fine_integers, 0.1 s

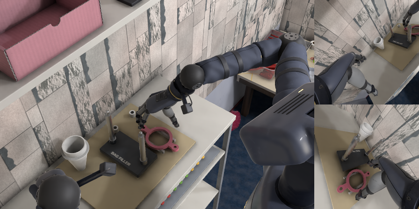R 455 -306 98, 0 -1 -100, 93 35 0, 96, tips 15 -12 123, 21 105 124, 4 106 126, -12 106 121, -28 104 102. L 507 111 271, 0 0 -100, -82 58 0, 96, tips 15 12 123, 21 -106 124, 4 -106 125, -13 -107 122, -28 -104 102. Camera 139 416 1032, 27 -63 -73, -93 -37 -3
45452,-30560,9822,17832,25836,-83,9600,1534,-1191,12311,2117,10546,12431,391,10583,12573,-1214,10628,12130,-2800,10402,10243,50737,11127,27062,-14417,27886,-46,9600,1508,1200,12308,2106,-10571,12422,399,-10625,12528,-1252,-10685,12156,-2814,-10441,10219

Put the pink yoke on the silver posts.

45429,-30653,6607,16816,26533,52,9600,1531,-1217,12329,2063,10491,12502,395,10600,12571,-1211,10644,12126,-2833,10390,10302,50687,11092,27087,-14410,27882,-44,9600,1508,1200,12308,2106,-10571,12422,399,-10625,12528,-1252,-10685,12156,-2814,-10441,10219
